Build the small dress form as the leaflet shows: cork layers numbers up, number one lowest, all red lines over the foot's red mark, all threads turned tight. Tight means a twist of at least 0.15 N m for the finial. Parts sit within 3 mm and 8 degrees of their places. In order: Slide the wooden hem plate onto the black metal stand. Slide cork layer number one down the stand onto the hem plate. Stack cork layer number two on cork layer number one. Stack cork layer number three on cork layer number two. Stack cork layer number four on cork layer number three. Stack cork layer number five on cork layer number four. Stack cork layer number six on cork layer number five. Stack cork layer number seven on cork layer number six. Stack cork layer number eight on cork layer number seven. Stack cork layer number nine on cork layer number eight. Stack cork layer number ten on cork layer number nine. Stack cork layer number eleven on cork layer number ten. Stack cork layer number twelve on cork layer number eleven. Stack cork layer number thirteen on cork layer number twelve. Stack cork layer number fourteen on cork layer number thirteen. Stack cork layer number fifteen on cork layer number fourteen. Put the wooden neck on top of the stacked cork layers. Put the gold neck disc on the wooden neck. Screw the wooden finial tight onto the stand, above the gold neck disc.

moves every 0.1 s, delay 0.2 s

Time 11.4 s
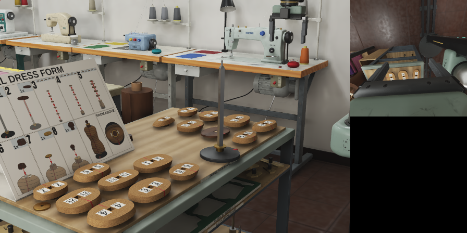C516 R602556684500600500582500442110e639473605

hold
R500497500
R500490500e500491500
R500482500e500482500
R500477500e500478500
R500475500e500479499
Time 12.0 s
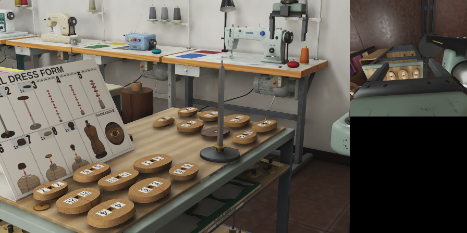C516 R602552684500600500582500442110e639471605

R500477500e500480500
R500481500e500480500
R500487500e499480502
R500494500e499487502
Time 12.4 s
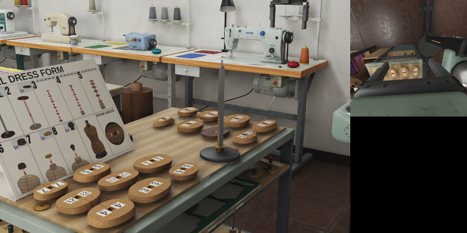C516 R602542684500600500582500442110e639462605

hold
hold
hold
hold
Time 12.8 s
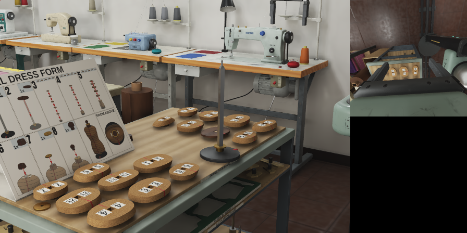C516 R602540684500600500582500442110e639456606

hold
B503500496
B508500488
B514500479
B520500470
B526501462
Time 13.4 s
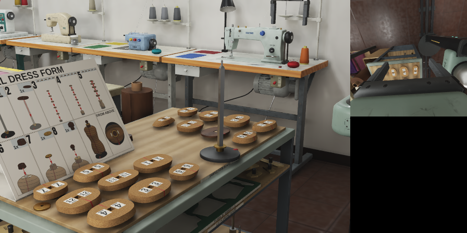C516 R602540684500600500581500441110e638456605

B532502454
B537504447
B542506441
B547508436
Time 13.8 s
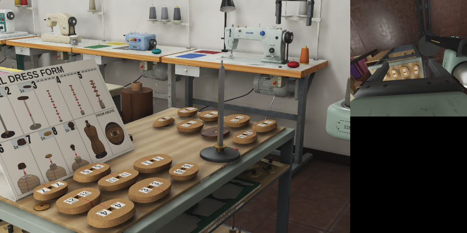C516 R606540680500600500574500432110e633456597

B551511431
B554515426
B556519423
B557523421
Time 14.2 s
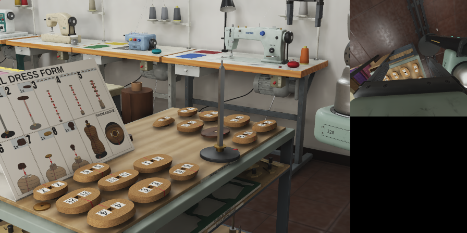C516 R613540669500600500559500419110e623456583

B556527420
B555530419
B552533420
B549536421
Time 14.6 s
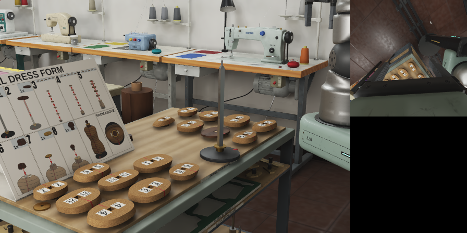C516 R622540650500600500538500408110e612456563

B545537424
B540538427
B534537432
B529535437
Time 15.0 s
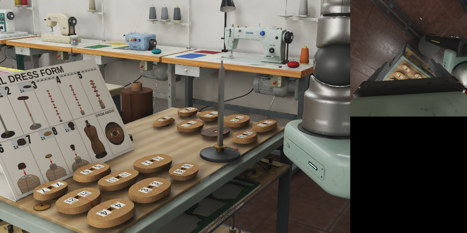C516 R631540624500600500515500401110e600456543

B525532443
B521529449
B516525456
B512521464
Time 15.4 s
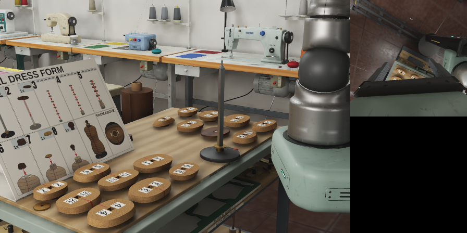C516 R638540600500600500495500400110e592456526

B508516473
B505511481
B503506489
hold
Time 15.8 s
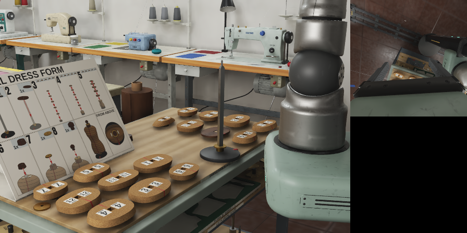C516 R642540585500600500484500401110e587456517

hold
hold
hold
hold
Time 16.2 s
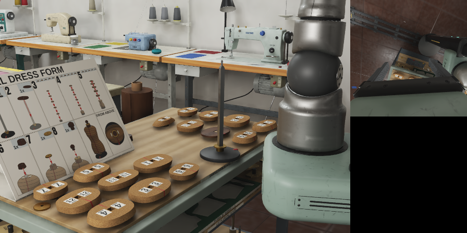C516 R643540583500600500482500402110e587456516

R496502502500503499500
R490505504500506498500
R482510506499510496500
R475516509498515494500
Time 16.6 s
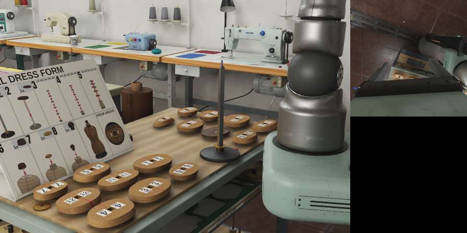C516 R641540583501600500479500402110e586456516

R467521512497520493500
R462524513496522493500
R460525513495523493500
R460525513495524493495
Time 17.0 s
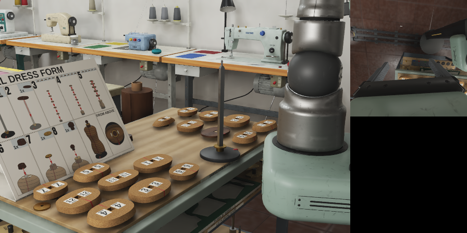C516 R629548587510599495455500411110e584456516

R460526512494524493500
R460526512494524494491
R459525513493524495500
R459525513493524495493
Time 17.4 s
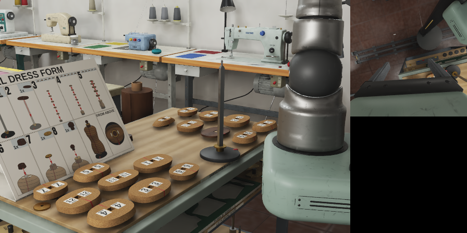C516 R611559592516597482427500432099e582458525

R458526512492524496500e496516539
R458526511492524497495
R458525512492524498500
R457525513492523498497
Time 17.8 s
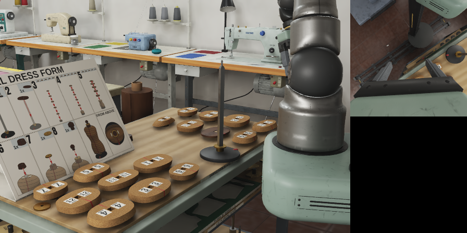C516 R593571598514593465407500463087e579464541

R457525513491523499500
R456525512491524500500
R456525513492524501500
R456525514492524502500
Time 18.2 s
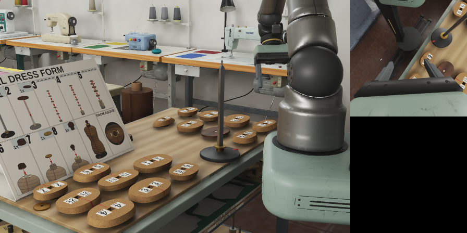C516 R574582603501587450400501498084e575474558

R456525514492524503500
R456525514492524504500e499528524
R457524514493523504500e501527522
R459524515494522504500
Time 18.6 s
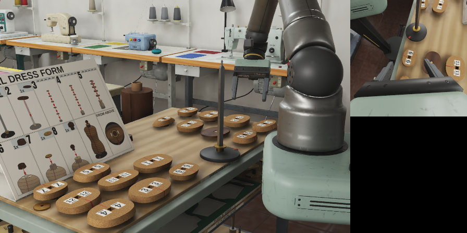C516 R554593609480580443406501534084e571486571

R465521513495518504500
R473518510496514504500
R484514507498510503500
R492510504500506502500
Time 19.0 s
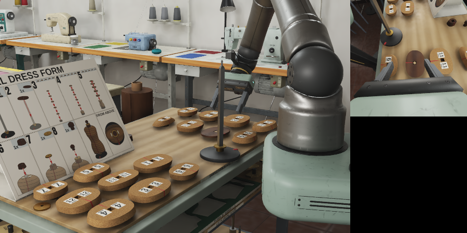C516 R537603614459572444420501560084e570498580

R497505501
hold
hold
hold
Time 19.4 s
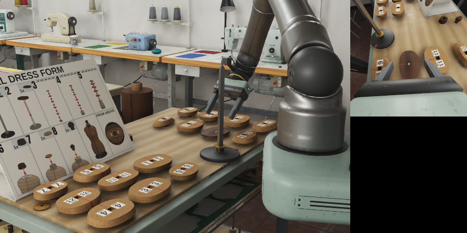C516 R534606615454571447425500566084e570502582

R500500500
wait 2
R498504498
R495509495
R492517492
R492523491
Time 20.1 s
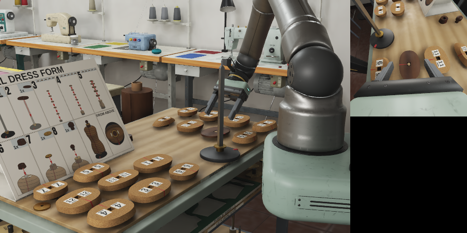C516 R533607615453571447425500566084e570502582

R494522494
R497517497
R499512499
R500509500
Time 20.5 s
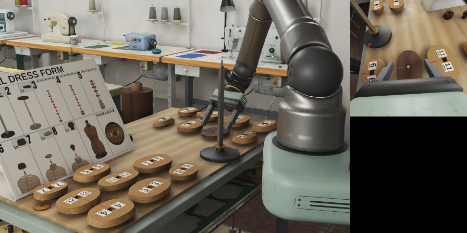C516 R530616612454571447424500565084e568506584

hold
R500501500500500500484
hold
hold
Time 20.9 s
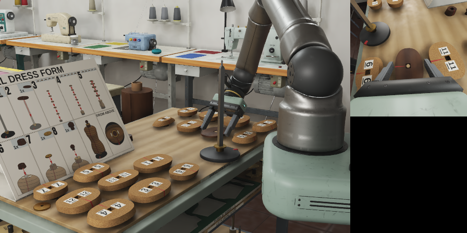C516 R530619611454571447424500566084e568508586

hold
R500499500500500500492
R500494500
R500486500
R500474500
R500463498500498500500
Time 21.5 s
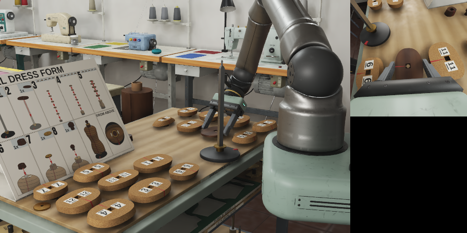C516 R530618611454571447424500565075e568508585

R499453494499494500500
R497447489498489501500
R496445485498485501500
R496445483498483501500
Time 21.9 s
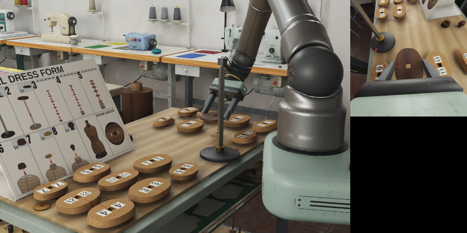C516 R530603610456571445422500563075e568497580

R497445482497483501500e497478481
R497446481497483501500
R497447480497482501500
R496448478498481501500
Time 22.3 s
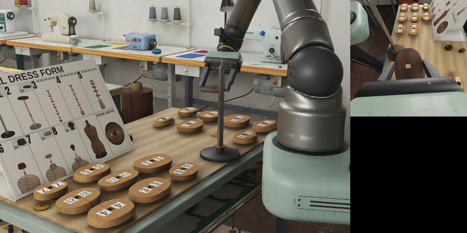C516 R529579603469569434409500542075e565486570

R498451475498481500500
R499455471498480500500
R500462465499478500500
R502471461500477500500
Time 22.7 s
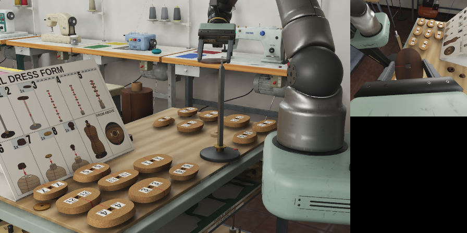C516 R528556593488567426401500516075e563477560

R504487460501478500500
R505501462503479500500
R505510469503481501500
R504514477503485501500
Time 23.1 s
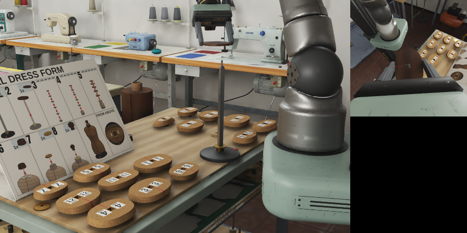C516 R529544577513567427402500482075e561468547

R503513487502490501500
R501509493501495501500
R501505497501498500500
hold
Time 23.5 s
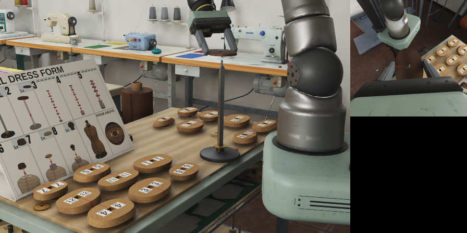C516 R531549566528570435408500460075e560464540

hold
hold
hold
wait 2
R500503499500500502500
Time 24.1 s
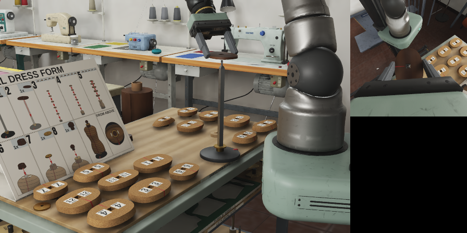C516 R531550565529571436409500459075e560464539

R501507497500500503500
R502511497499500502500
R501513499e503503507
R500515500500500501500
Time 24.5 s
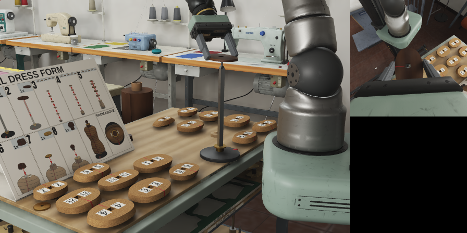C516 R531552565528571436409498459075e560464539

R500516500
R500520499
R500526500
R500533501
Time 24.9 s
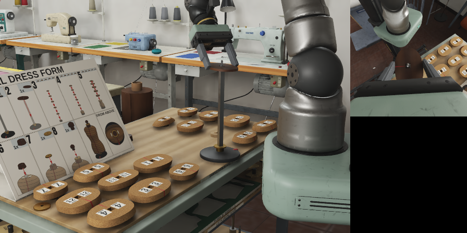C516 R531559564527571435409497458075e561466542

R500539500
R500543500
R500543500
R500544500
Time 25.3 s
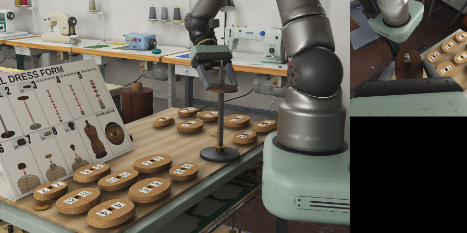C516 R531574564527571435409497459075e558470550

R500544500e493522525
R500543500e493523525
R500542501e492524523
R499538500
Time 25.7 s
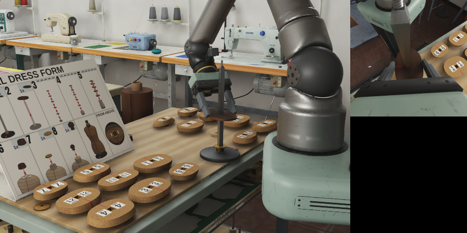C516 R531594564527571435409497458075e554479560

R500532500
R500523500
R500516500
R500510500
